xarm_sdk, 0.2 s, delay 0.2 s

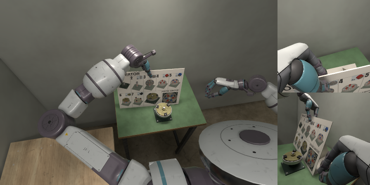R 564 -222 185, -8 50 -86, 75 60 28, 0, tips 20 51 152, 30 65 155, 5 64 154. L 708 130 275, -20 -41 -89, -97 -3 24, 0, tips 22 -48 153, 30 -66 155, 6 -68 154. Base. Camera 45 285 1029, 58 -8 -81, -14 -99 0
right.set_servo_cartesian([564.5, -222.3, 184.9, 162.0, -25.0, 136.7])
right.set_gripper_position(0)
right.move_thumb(20.4, 51.1, 152.4)
right.move_index(30.3, 65.2, 154.9)
right.move_middle(5.5, 63.7, 154.3)
left.set_servo_cartesian([707.7, 129.8, 275.5, 165.0, -23.2, -82.1])
left.set_gripper_position(0)
left.move_thumb(21.8, -47.7, 152.9)
left.move_index(29.8, -65.8, 154.8)
left.move_middle(6.1, -68.3, 153.9)
base.move(0.0, 0.0, 0.0)

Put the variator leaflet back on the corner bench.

right.set_servo_cartesian([564.6, -222.4, 184.9, 162.0, -25.0, 136.7])
right.move_thumb(21.4, 52.8, 152.0)
right.move_index(30.0, 63.2, 154.5)
right.move_middle(6.0, 62.8, 153.7)
left.set_servo_cartesian([732.9, 131.0, 264.8, 158.7, -22.4, -79.7])
left.set_gripper_position(1)
left.move_thumb(24.2, -57.8, 149.9)
left.move_index(29.8, -58.6, 151.9)
left.move_middle(6.5, -64.7, 152.2)
base.move(0.0, 0.1, 0.0)
